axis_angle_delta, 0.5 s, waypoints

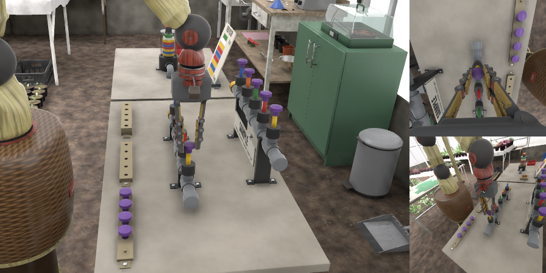R 533 -88 168, -1 0 -100, -99 -11 1, 30. Camera 504 -1079 697, 6 89 -46, 100 -5 4

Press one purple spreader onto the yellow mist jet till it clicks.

position: -0.2 0.0 -1.4; rotation: -0.79 -0.53 -0.30 0.1; gripper: 2.1
